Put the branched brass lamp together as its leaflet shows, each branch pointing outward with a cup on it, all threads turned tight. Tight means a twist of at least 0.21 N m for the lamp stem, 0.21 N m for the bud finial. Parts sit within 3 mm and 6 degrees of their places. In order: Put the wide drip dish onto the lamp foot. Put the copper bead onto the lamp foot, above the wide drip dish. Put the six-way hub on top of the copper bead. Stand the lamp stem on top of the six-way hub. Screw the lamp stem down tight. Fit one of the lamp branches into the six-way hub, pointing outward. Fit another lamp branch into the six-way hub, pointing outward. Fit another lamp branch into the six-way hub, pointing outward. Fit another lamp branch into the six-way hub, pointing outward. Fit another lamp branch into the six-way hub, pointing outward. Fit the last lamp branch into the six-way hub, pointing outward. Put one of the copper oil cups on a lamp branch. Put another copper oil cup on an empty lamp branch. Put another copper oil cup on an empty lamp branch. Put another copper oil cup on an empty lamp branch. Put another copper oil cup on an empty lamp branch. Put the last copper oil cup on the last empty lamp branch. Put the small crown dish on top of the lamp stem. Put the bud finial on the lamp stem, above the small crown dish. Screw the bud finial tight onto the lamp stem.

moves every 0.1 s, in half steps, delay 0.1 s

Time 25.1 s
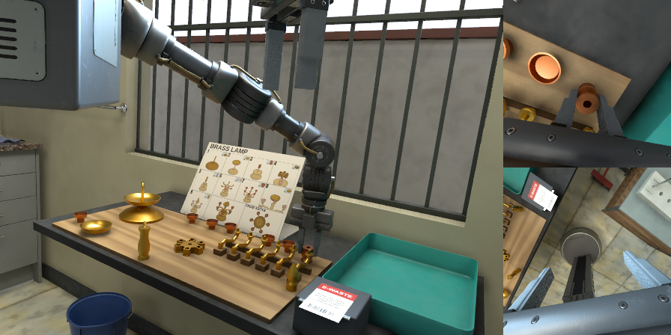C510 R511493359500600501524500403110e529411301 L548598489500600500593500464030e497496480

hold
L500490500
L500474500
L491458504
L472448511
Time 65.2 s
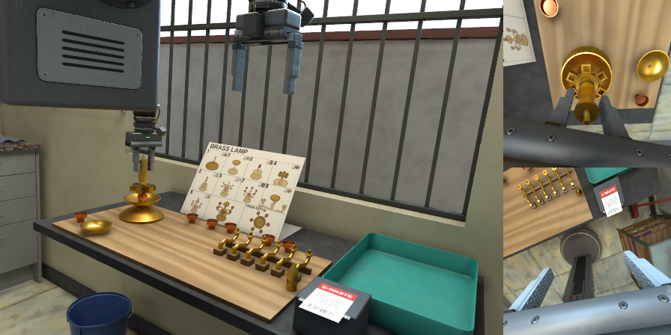C510 R505493416500600501574500433110e552411378 L413563552500600500427500431040e369457529

L500500500500394500500
L500500500500380500500
L500500500500376500500
L500500498500376500500
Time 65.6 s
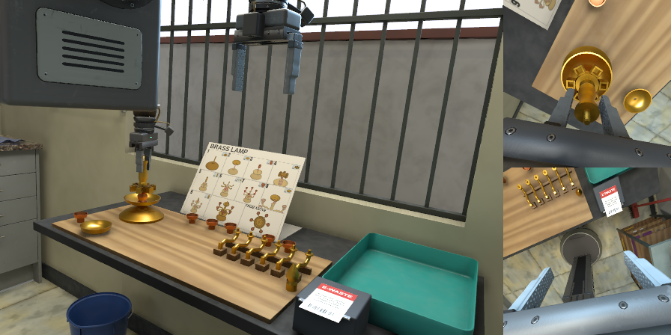C510 R505493416500600501574500433110e552411378 L413563552501600500490500400040e367460529

L500498500500376502500
L500500500500376502500e498514499
L500500500500378500500
L500500500502378500500
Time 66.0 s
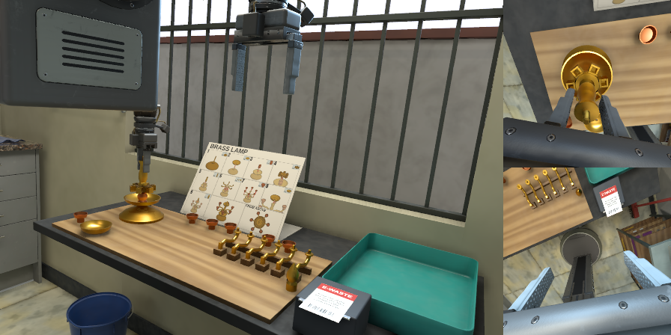C510 R505493416500600501574500433110e552411378 L413563552500600500569500428040e366463528

L500500500500376500500
L500500498500376500500e498512499
L498500499500378500500
L500498500500376500500
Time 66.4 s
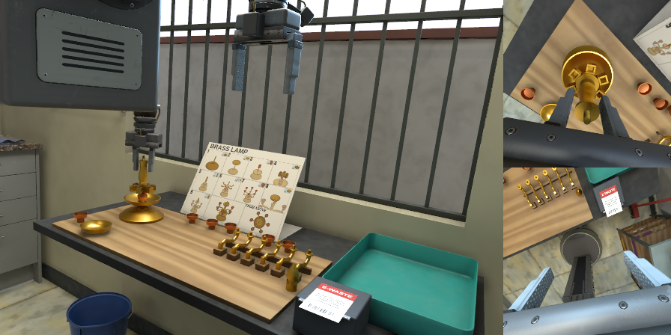C510 R505493416500600501574500433110e552411378 L413563552500600500600500505040e364467528

L500500500500376500500
L500500500500376500500
L500500498500378500500e498510499
L500500500500376500500
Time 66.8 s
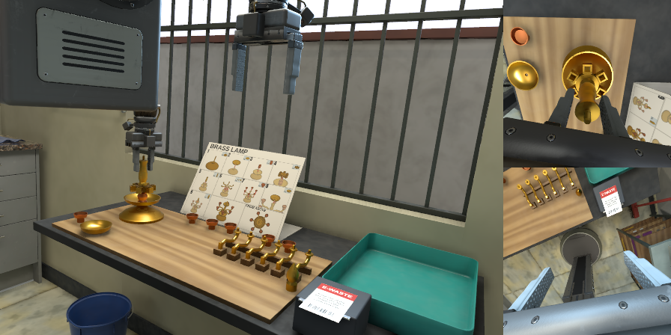C510 R505493416500600501574500433110e553411378 L413563552500600500562500579040e363470527

L500498500500378500500
L500500498498376500500e502508500
L500500498498376500500e502496501
L502500500500376500500
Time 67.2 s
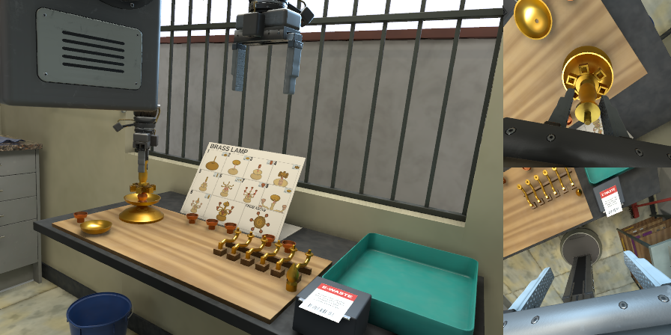C510 R505493416500600501574500433110e552411378 L413563552500600499481501598040e363472527

L500500500500402500500
L500500500500446500500
hold
hold
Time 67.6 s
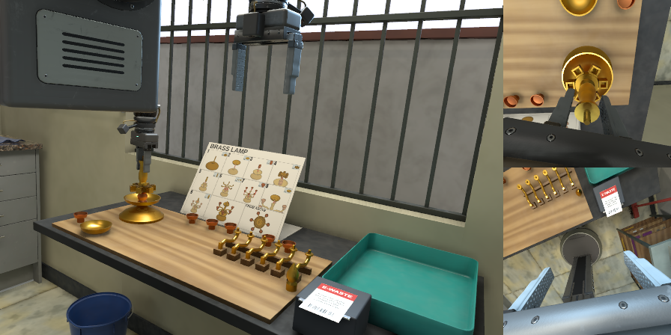C510 R505493416500600501574500433110e552411378 L413563552500600499432500573040e363472527

hold
L500500500500502500460
hold
L500498498500500500500
hold
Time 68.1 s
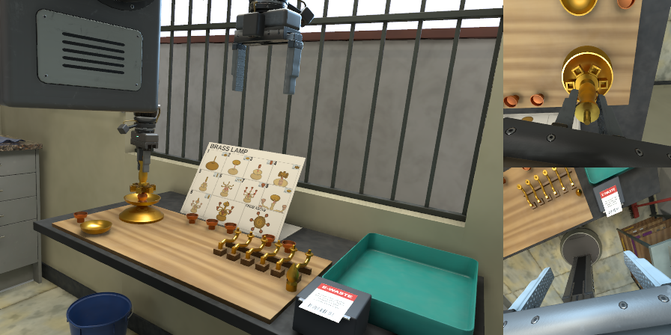C510 R505493416500600501574500433110e552411378 L413563552500600499432500574026e363472527

hold
hold
L500498498500526500500
L500500498500572500500
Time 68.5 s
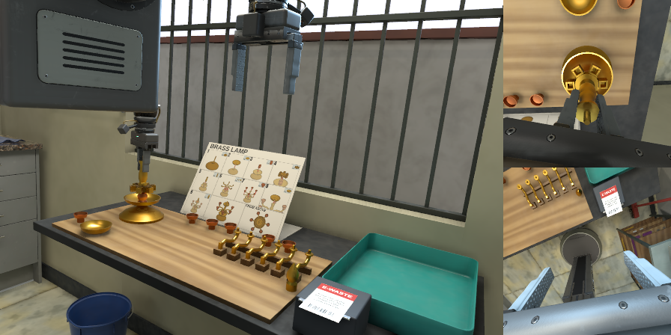C510 R505493416500600501574500433110e552411378 L413563552500600500432500573026e363472527

L500500498500608500500
L500500498500620500500e505482503
L500500498500622500500
L500500498500626500500
